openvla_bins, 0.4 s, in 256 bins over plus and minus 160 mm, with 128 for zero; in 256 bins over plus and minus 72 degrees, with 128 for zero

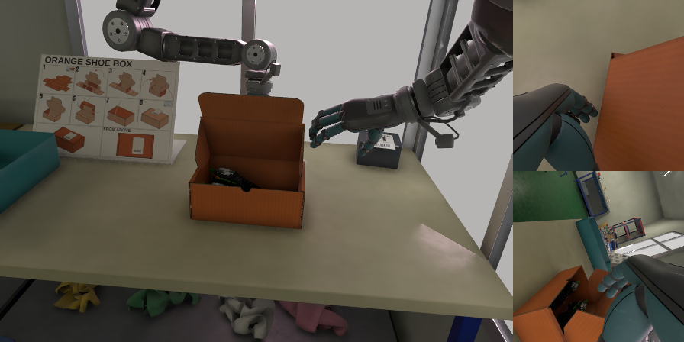R 162 -49 792, -31 47 82, -95 -19 -25, 88, tips 15 -5 124, 21 98 125, 4 99 125, -13 99 121. L -16 -56 980, -49 85 -17, -60 -47 -64, 96, tips 15 13 123, 21 -106 124, 4 -107 125, -12 -107 122. Base. Camera 495, 4 -90 -43

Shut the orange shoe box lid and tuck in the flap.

140 67 110 88 108 116 234 128 128 128 128 128 128 128 128 128 128 128 128 128 128 128 128 128 128 255 128 128 128 128 128 128 128 128 128 128 128 128 128 128 128
